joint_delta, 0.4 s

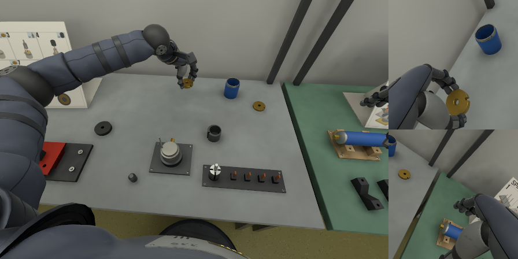R joints 99 86 -79 130 -102 78 -135, 437 -340 220, 0 0 -100, 100 0 0, 96, tips 15 -12 123, 21 106 124, 4 106 125, -13 107 122, -28 104 102. L joints 78 42 -77 94 63 -62 31, 624 151 98, 0 1 -100, -92 39 0, 42, tips 15 -18 124, 24 -74 125, 7 -75 125, -10 -41 58, -21 -40 53. Torso joints 671. Base. Head 12 55. Camera 121 14 522, 56 12 -82, 21 -98 0

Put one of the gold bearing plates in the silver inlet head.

R500501500500500499500500 L487580556563803490019486t501482497i499510498m500508498r499498498l500498499
